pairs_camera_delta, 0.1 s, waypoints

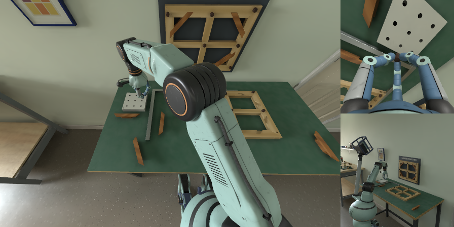R -158 -108 650, 0 55 84, 1 -84 55, 10, tips 0 -14 146, 12 7 146, -11 6 145. Base. Camera 560, 0 -55 -83

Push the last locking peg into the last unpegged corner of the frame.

position x=+130 y=+25 z=-29 rotation rx=+0.0 ry=+0.1 rz=-0.1 grip=-10 thumb thumb_x=+0 thumb_y=+11 thumb_z=-6 index index_x=-15 index_y=-9 index_z=-9 middle middle_x=+15 middle_y=-8 middle_z=-9 | base forward=+0 left=+0 turn_left=+0.0
